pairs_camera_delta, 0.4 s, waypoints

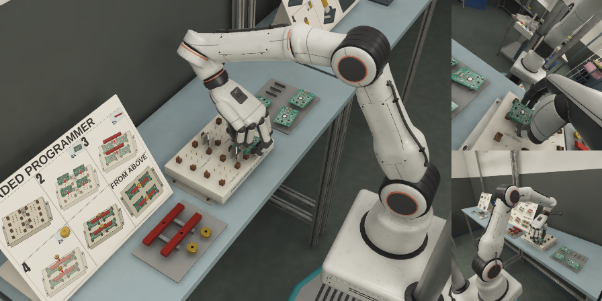R 56 -24 1512, 1 71 70, 82 40 -41, 49, tips 22 29 177, 34 99 178, 9 100 178, -14 58 87, -30 57 79. Base. Camera 1121, 0 -70 -71

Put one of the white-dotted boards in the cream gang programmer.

position x=-2 y=+3 z=+0 rotation rx=+0.4 ry=-0.2 rz=-0.5 grip=-15 thumb thumb_x=+0 thumb_y=+4 thumb_z=-1 index index_x=+0 index_y=-2 index_z=+1 middle middle_x=+0 middle_y=-1 middle_z=+0 ring ring_x=+1 ring_y=+0 ring_z=+1 little little_x=+1 little_y=-1 little_z=+1 | base forward=+0 left=+0 turn_left=+0.0
